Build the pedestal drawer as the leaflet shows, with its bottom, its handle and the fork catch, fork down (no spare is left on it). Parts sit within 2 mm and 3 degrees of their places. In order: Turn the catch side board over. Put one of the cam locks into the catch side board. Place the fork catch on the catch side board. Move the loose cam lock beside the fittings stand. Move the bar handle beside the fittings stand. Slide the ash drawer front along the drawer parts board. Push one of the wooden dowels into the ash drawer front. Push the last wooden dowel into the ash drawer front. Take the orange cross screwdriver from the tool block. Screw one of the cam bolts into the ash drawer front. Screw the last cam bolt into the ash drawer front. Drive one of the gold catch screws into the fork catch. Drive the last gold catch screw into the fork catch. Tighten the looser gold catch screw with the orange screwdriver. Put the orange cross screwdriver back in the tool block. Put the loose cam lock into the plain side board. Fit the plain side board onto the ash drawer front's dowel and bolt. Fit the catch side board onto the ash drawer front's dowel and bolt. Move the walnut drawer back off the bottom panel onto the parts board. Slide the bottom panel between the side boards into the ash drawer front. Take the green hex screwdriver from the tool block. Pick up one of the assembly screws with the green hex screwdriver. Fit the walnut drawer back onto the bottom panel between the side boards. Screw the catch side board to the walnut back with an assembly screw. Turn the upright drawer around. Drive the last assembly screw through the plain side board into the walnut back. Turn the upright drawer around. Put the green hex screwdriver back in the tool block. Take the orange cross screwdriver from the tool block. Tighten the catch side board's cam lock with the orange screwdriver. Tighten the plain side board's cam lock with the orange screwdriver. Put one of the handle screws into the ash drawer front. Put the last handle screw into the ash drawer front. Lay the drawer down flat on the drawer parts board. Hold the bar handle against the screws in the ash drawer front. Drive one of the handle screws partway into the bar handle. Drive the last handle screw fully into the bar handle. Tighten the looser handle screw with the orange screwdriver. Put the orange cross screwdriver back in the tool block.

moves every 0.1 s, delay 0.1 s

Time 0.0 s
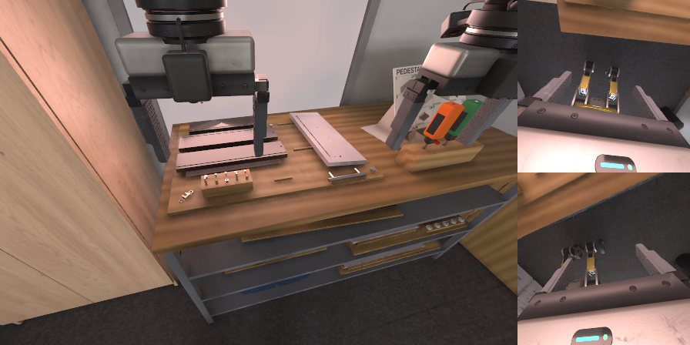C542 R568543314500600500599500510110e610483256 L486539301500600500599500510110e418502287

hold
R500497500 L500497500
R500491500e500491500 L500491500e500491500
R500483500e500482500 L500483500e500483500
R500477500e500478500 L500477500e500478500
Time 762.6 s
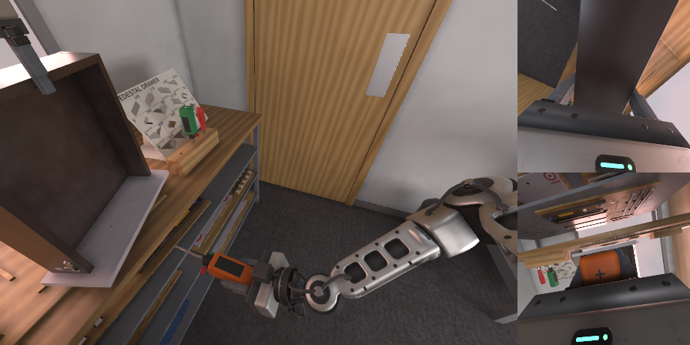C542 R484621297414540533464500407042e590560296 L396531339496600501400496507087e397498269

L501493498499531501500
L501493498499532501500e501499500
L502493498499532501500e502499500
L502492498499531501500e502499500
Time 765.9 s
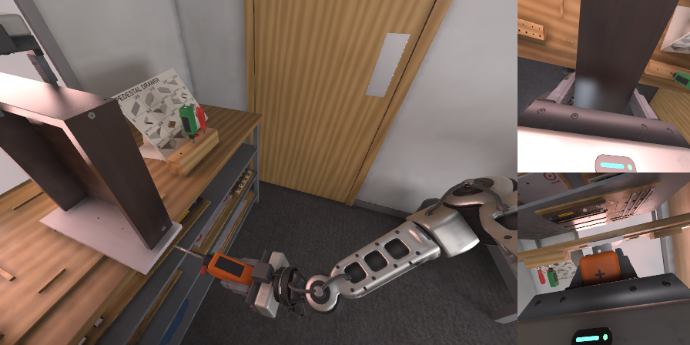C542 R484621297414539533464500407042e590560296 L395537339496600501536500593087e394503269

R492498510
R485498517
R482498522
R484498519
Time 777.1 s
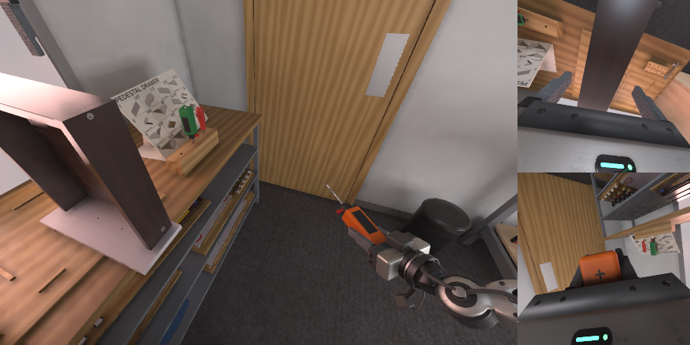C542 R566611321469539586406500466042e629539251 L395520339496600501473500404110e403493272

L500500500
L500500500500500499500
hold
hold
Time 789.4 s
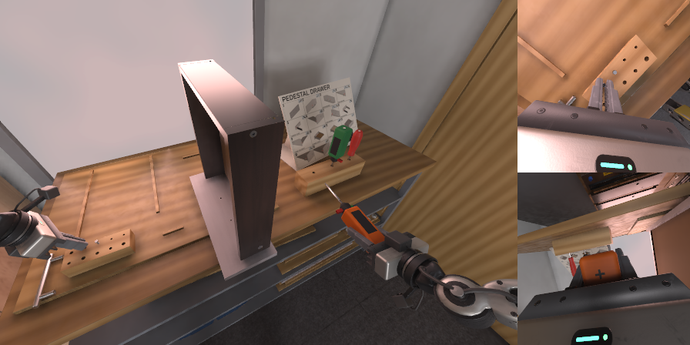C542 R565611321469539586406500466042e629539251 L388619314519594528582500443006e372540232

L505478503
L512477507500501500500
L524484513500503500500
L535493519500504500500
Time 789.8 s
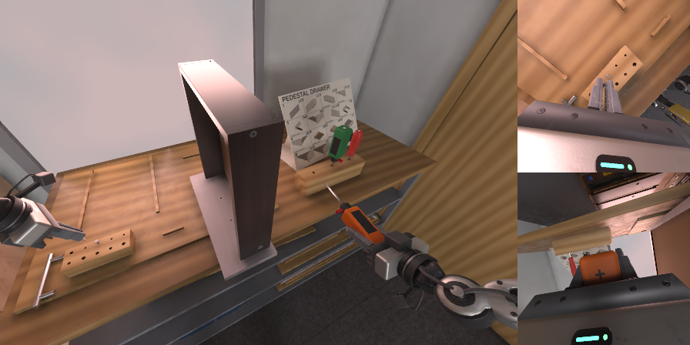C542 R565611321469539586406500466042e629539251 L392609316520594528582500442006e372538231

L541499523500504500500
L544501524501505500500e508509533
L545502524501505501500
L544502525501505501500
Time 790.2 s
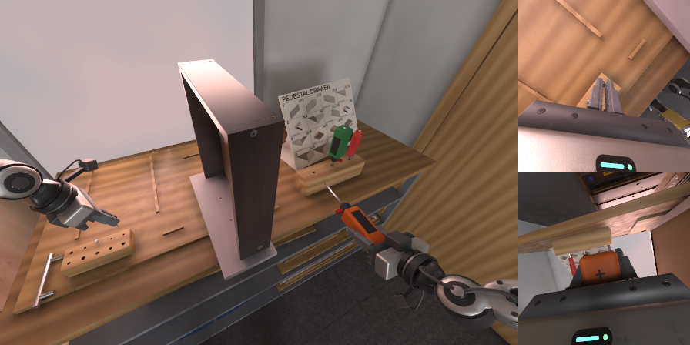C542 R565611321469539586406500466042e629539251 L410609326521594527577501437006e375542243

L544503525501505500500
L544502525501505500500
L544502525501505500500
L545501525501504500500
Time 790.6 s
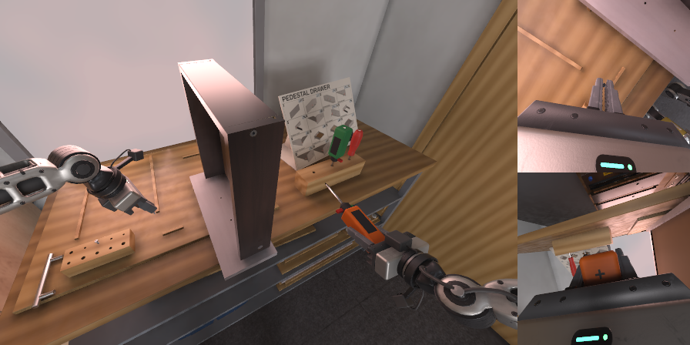C542 R565611321469539586406500466042e629539251 L430610337523594526572502431006e381547258

L545502524501504500500e527504536
L544502524501505500500
L544502525501505500500
L544502524500505501500
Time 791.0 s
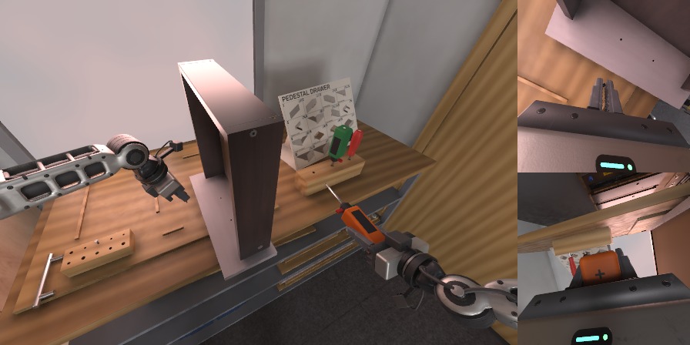C542 R565611321469539586406500466042e629539251 L450611348524594526567503426006e393549274

L542502523501505501500
L538504521501504500500
L528508516501503500500
L517511510
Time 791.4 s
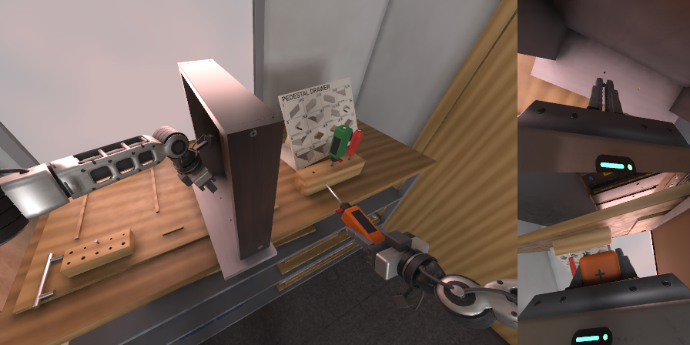C542 R565611321469539586406500466042e629539251 L469613358525594524561504421006e412553287

L508511505
L502508502
hold
L499502499
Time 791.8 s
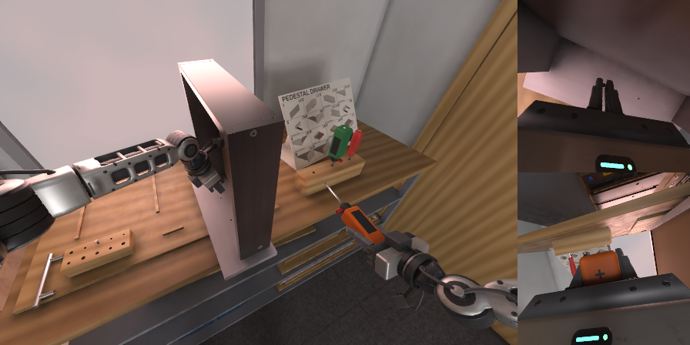C542 R565611321469539586406500466042e629539251 L471617360525594525561504421006e415554288

hold
hold
L499502500
L499504500
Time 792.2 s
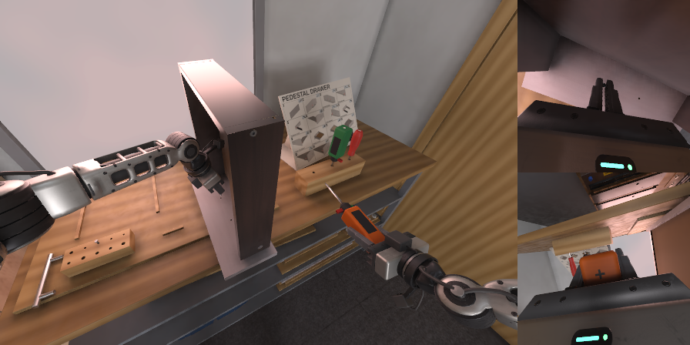C542 R565611321469539586406500466042e629539251 L471617360525594525561504421006e415554288

L499506500
L499505500
L500504500
L500502500
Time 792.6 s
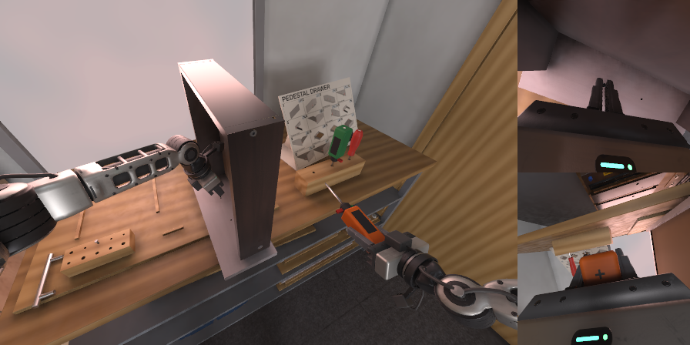C542 R565611321469539586406500466042e629539251 L470619360525594525561504421006e415555288

L500501500
L500501500
hold
hold
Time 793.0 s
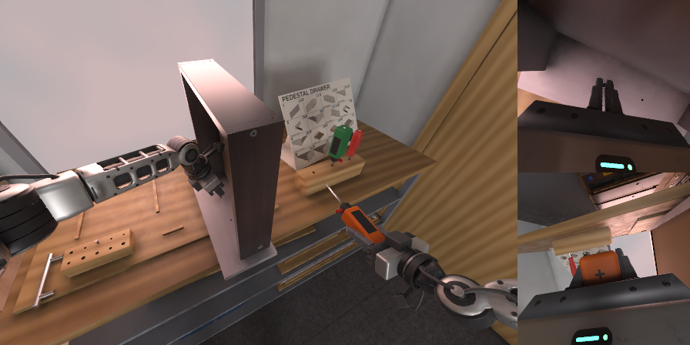C542 R565611321469539586406500466042e629539251 L470620360525594525561504421006e416556288

hold
L499501500
L500501500
hold
L500501500
L500502500
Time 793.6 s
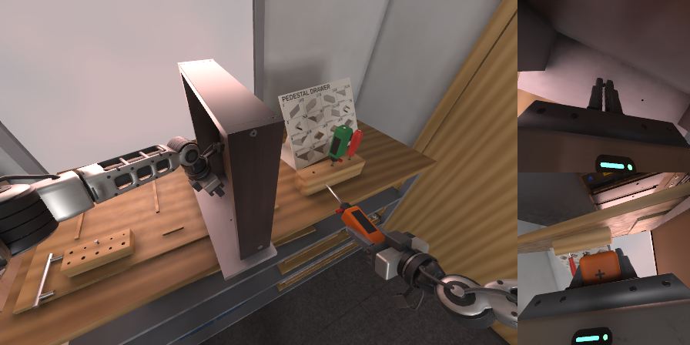C542 R565611321469539586406500466042e629539251 L470620360525594525561504421006e416556288

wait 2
L500500500
L500498499
L500493499
L500490500
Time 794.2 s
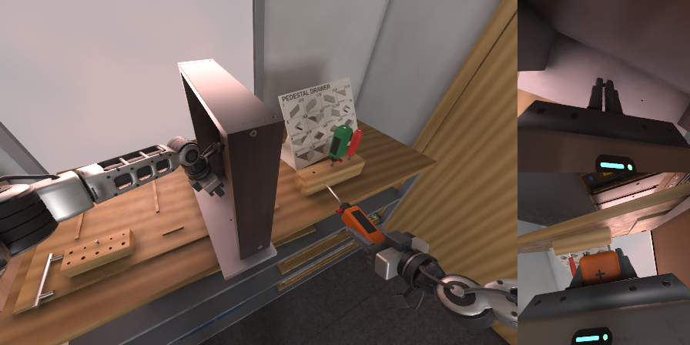C542 R565611321469539586406500466042e629539251 L470619360525594525561504421006e415556288

L500492500
L500495500
hold
L500499500
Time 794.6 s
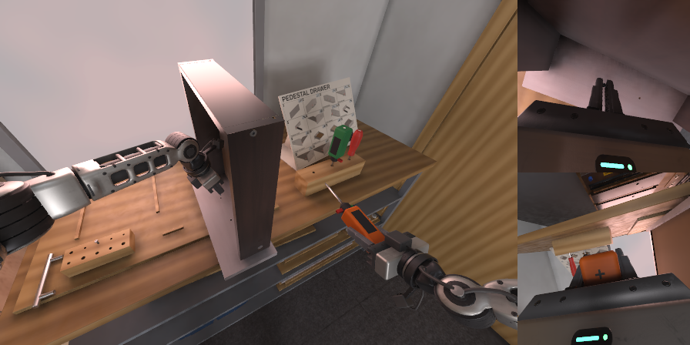C542 R565611321469539586406500466042e629539251 L470617360525594525561504421006e415555288

hold
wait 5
L501503501
L501506501
L500507500499500500500e503501501
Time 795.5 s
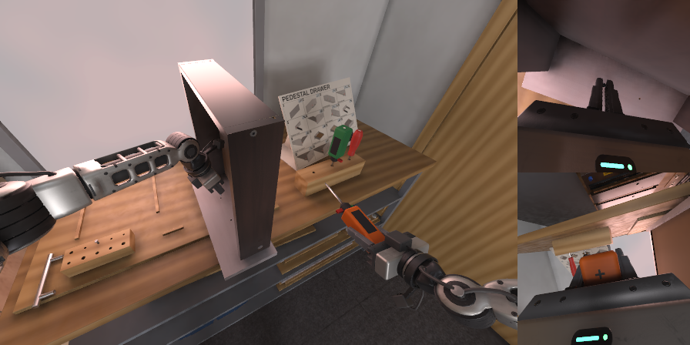C542 R565611321469539586406500466042e629539251 L471618360525594525561504421006e416555288

L500506500e502499501
L500504501
L500503501
hold
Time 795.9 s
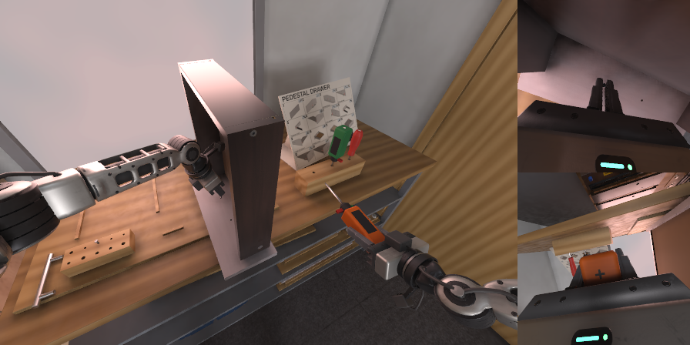C542 R565611321469539586406500466042e629539251 L471620360525594524561504421006e416555289

L500501499
hold
L500501500
hold
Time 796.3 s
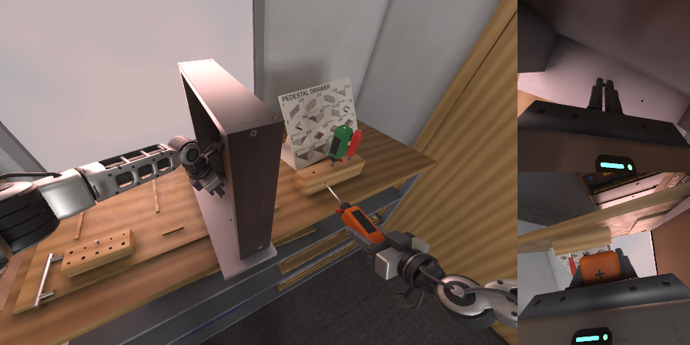C542 R565611321469539586406500466042e629539251 L471620360525594524561504421006e416555289

L500502499
hold
L501502500
L500502500
hold
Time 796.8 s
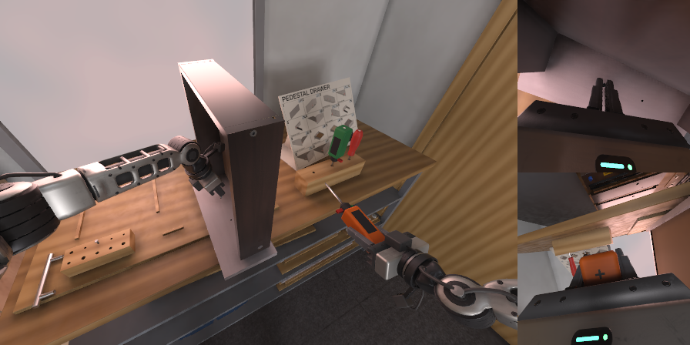C542 R565611321469539587406500466042e629539251 L471620360525594524561504421006e417555289

L500503500
L500504500
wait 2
L500502500
L500500499
L500496499
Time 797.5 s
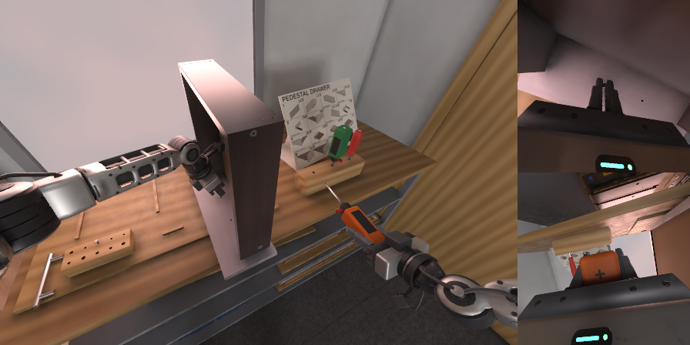C542 R565611321469539586406500466042e629539251 L471620360525594524561504421006e417555289

L500491499
L500490500
L500494501
L500497500
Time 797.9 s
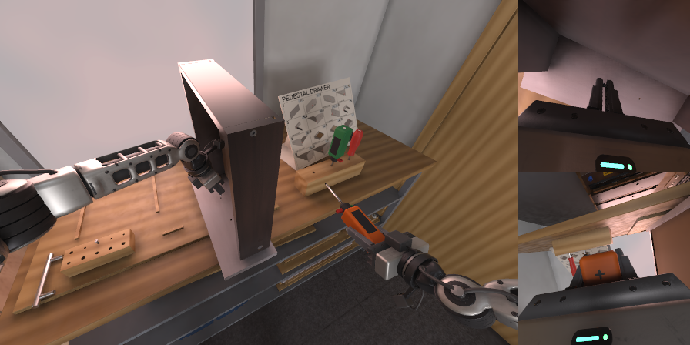C542 R565611321469539586406500466042e629539251 L471617360525594524561504421006e416554289

hold
hold
hold
L500503500
L499506500
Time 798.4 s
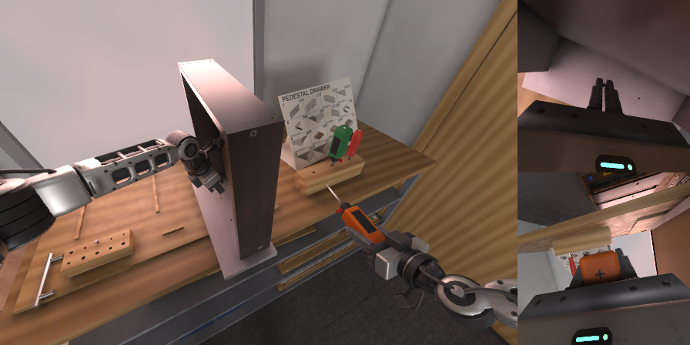C542 R565611321469539586406500466042e629539251 L471617360525594524561504421006e416554289

L499507500501500500500
L500506500
L500504500
L499503501
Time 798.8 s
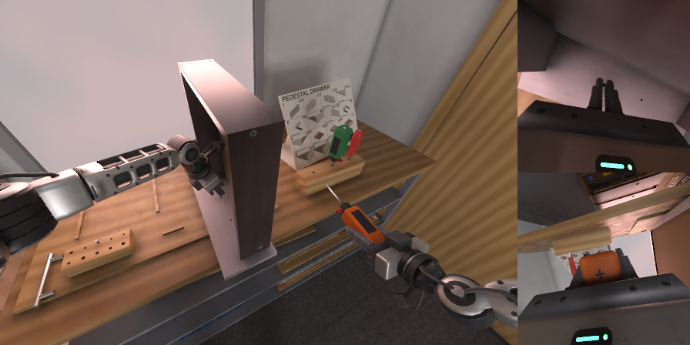C542 R565611321469539586406500466042e629539251 L471620360525594525561504421006e416555288

L500502500
hold
hold
L500500500
hold
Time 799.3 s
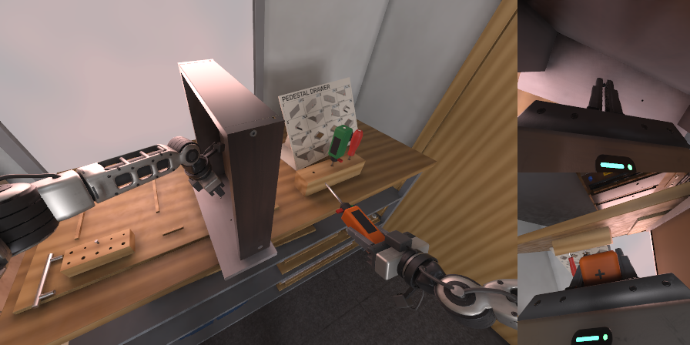C542 R565611321469539586406500466042e629539251 L470620360525594525561504421006e416556288

L499501500
L500501500
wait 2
L499501500
hold
L500502499
L500503499
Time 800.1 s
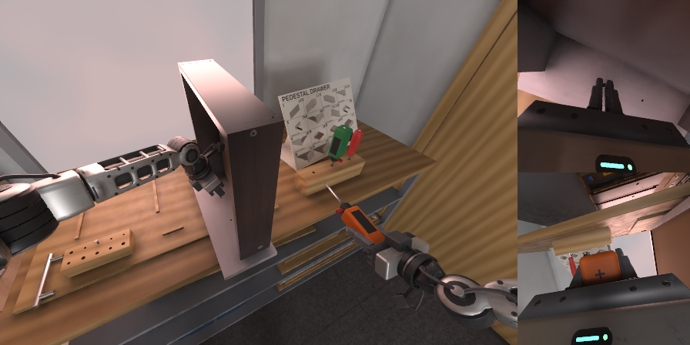C542 R565611321469539586406500466042e629539251 L470620360526593525561504421006e416556288

L500504500
hold
hold
L500502500
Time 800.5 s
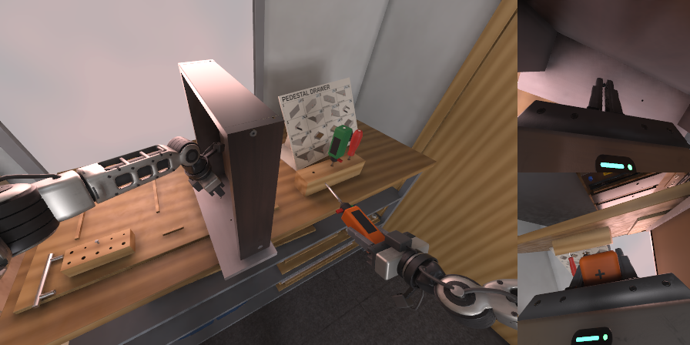C542 R565611322469539587406500466042e629539251 L470620360526593525561504421006e416556288

L500499500
L500495500
L500491500
L500491499
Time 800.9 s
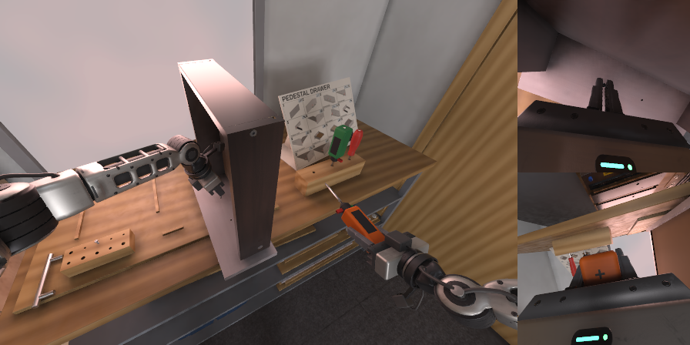C542 R565611321469539586406500466042e629539251 L470619360525594525561504421006e416555288

L500494500
L500497500
hold
hold
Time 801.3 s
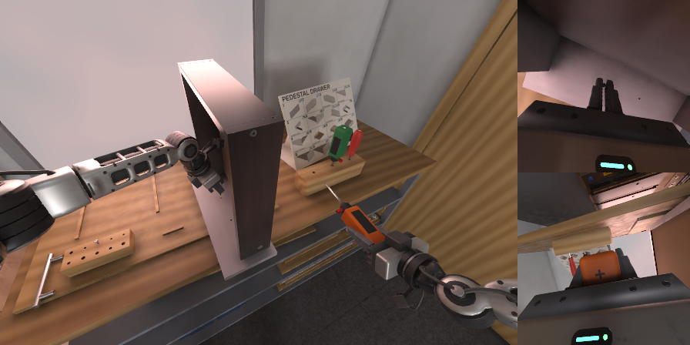C542 R565611321469539586406500466042e629539251 L471617360525594525561504421006e415554288

hold
L500501500
L500503500
L500504499
L499505499
L499504500
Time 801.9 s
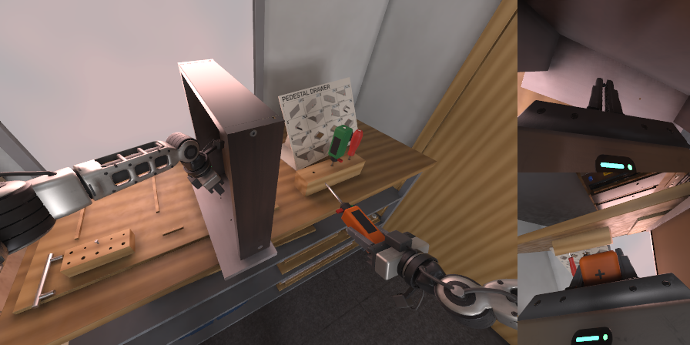C542 R565611321469539586406500466042e629539251 L471618360525594525561504421006e415555288

L499503500
hold
hold
hold
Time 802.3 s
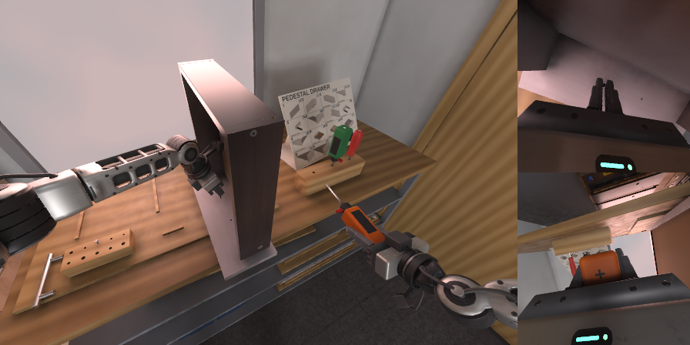C542 R565611321469539586406500466042e629539251 L470619360525594525561504421006e415556288

hold
L500501500
L500501499
L501501499
hold
L500501500
hold
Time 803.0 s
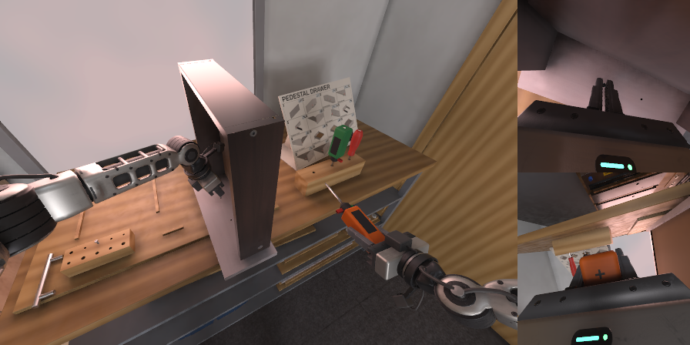C542 R565611321469539586406500466042e629539251 L470620360525594525561504421006e415556288

hold
hold
L500501500
hold
hold
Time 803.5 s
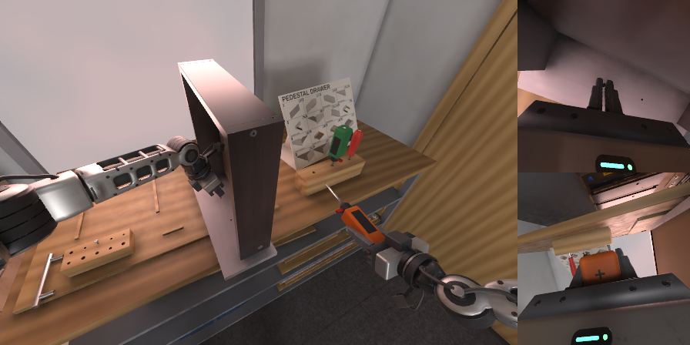C542 R565611321469539586406500466042e629539251 L470620360525594525561504421006e416556288

L499501500
L500501500
L500502500
hold
hold
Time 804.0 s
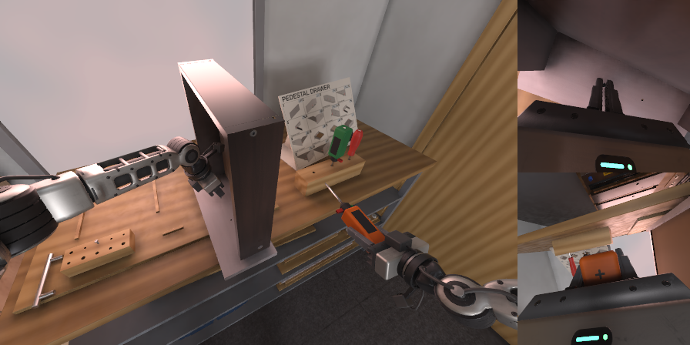C542 R565611321469539586406500466042e629539251 L470621360525594525561504421006e416556288

hold
L500501500
L500503500
L500504500
L500504500
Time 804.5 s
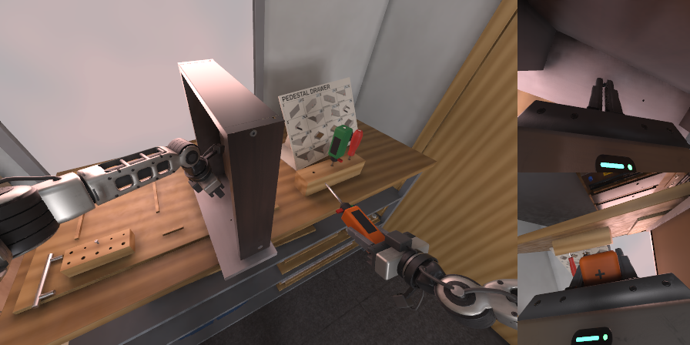C542 R565611321469539586406500466042e629539251 L470622360525594525561504421006e416557288

L500504500
L500503500
hold
L500500500500501500511
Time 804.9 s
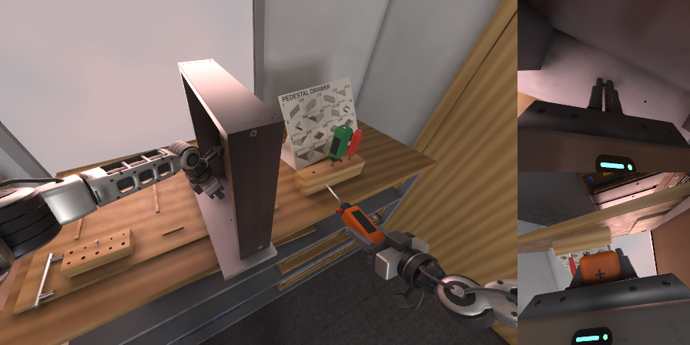C542 R565611321469539586406500466042e629539251 L470623360525594525561504421006e416557288

hold
hold
hold
L500498500
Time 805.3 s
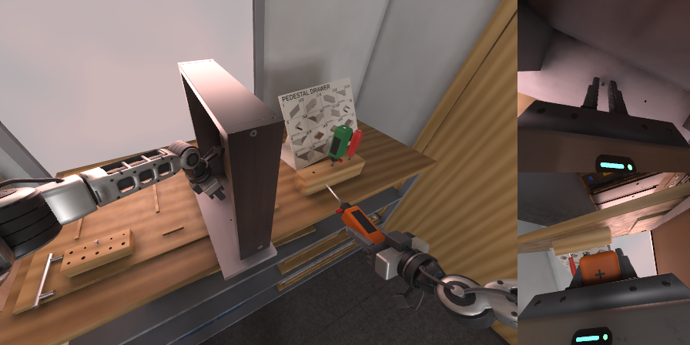C542 R565611321469539586406500466042e629539251 L470623360525594524561504421017e417557288

L500493499
L498487498500499499500e493491500
L491482494
L482481490500498500500
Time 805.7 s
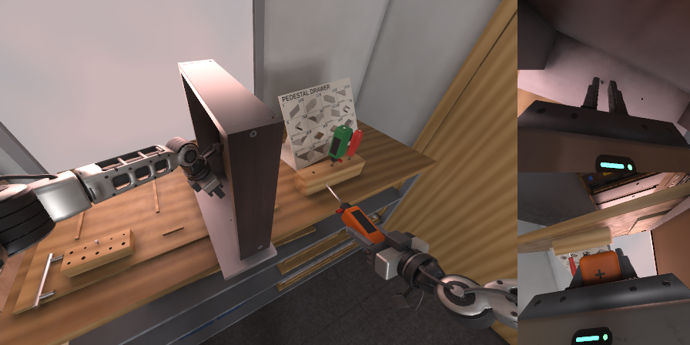C542 R565611321469539586406500466042e629539251 L469618358526593525561504421017e413555287

L471487484499496500500
L462495478499495500500
L457499475499495500500
L456499475499495499505
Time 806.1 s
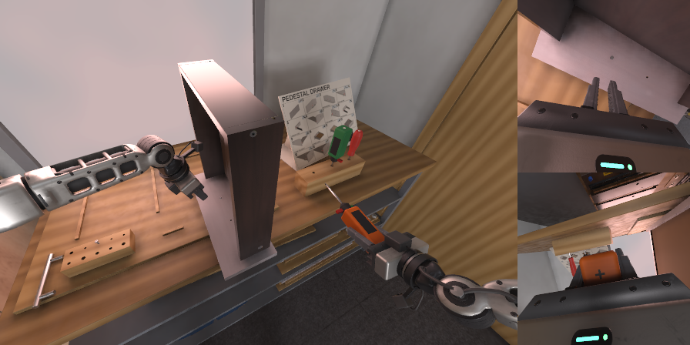C542 R565611321468539586406500466042e629539251 L453615350524594526567503426017e398553278

L456500475499495499500
L456500475499495500500e470491468
L455499475499495500500e473489468
L455500475499495500500e476490466
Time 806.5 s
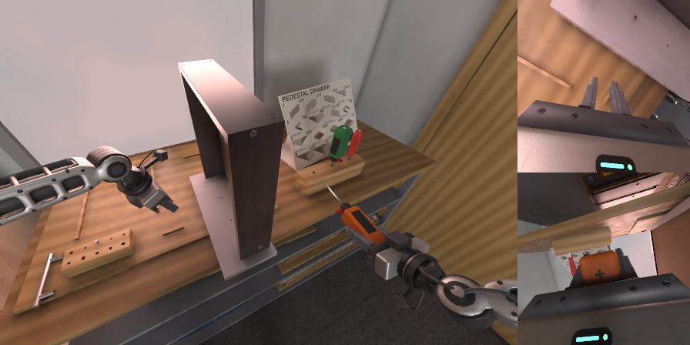C542 R565611321469539586406500466042e629539251 L436614340523594527572502430022e388550267

L456500475499495500500
L456500475499495499500
L456500475500495499500
L456500476500495500500
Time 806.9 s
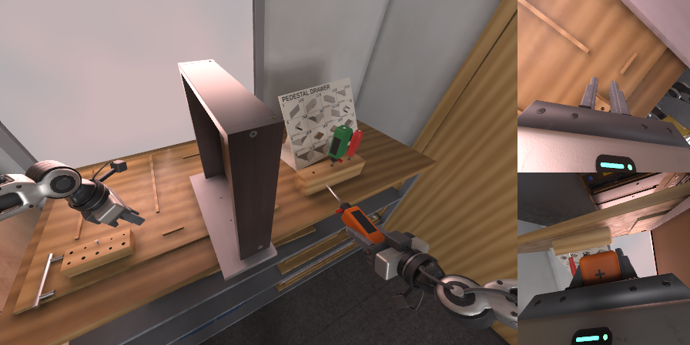C542 R565611321469539586406500466042e629539251 L416614329522594527577501436022e378546251

L457500476499495500500
L461500478499495500500
L470499483499496500500
L481500489
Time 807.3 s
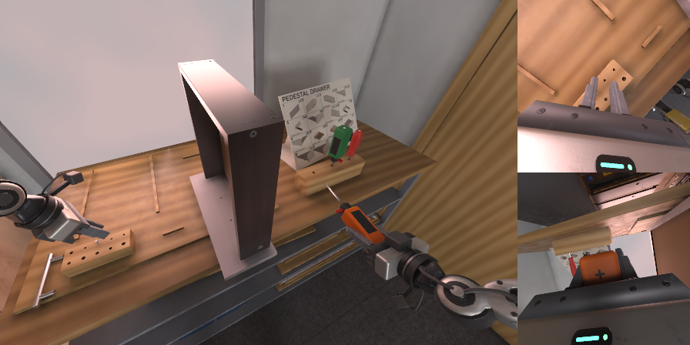C542 R565611321469539586406500466042e629539251 L397614318520594528582500443022e373540235

L491500496500499500500
L497500499
hold
hold
L500503500
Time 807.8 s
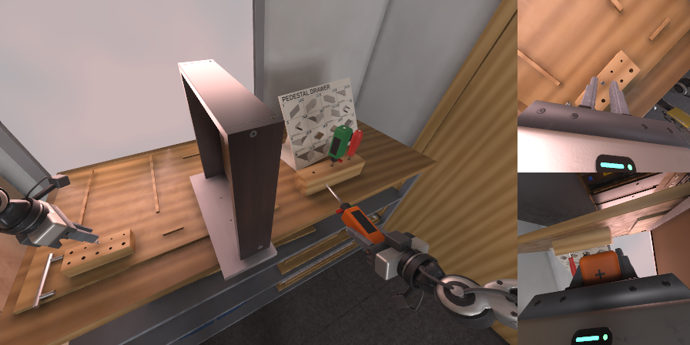C542 R565611321469539586406500466042e629539251 L395614317519594528582500443022e373540234

L500505500
L500509500
L501511500
L500511500
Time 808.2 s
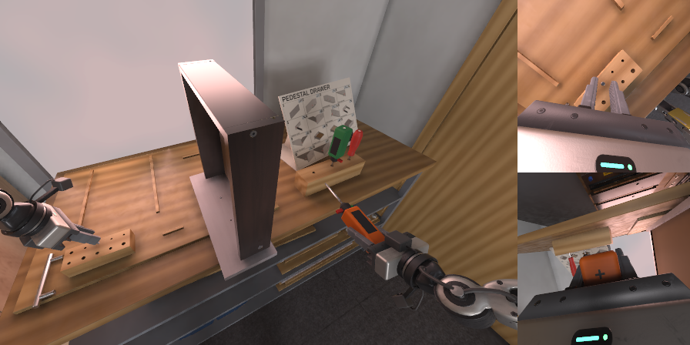C542 R565611321469539586406500466042e629539251 L395618317519594528582500443022e373541235

L500509500
L500506500
L500504500
hold
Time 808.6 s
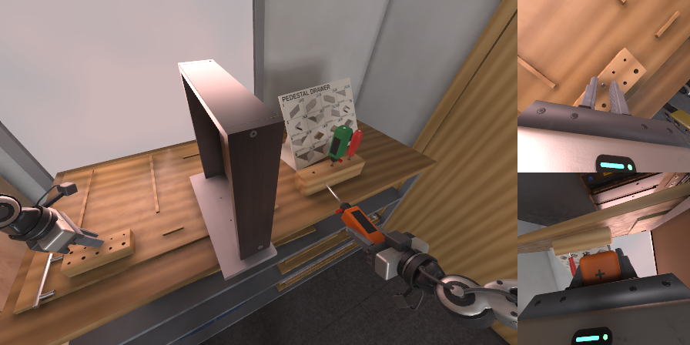C542 R565611321469539586406500466042e629539251 L395620317519594528582500443022e373542236

hold
L500499500500500500478
hold
L500500500
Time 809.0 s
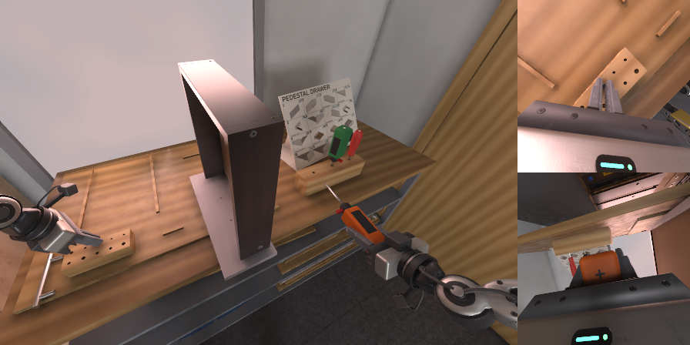C542 R565611321469539586406500466042e629539251 L395621317519594528582500443007e373542236

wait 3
L500497500
L500493500
L500487500
L501481500
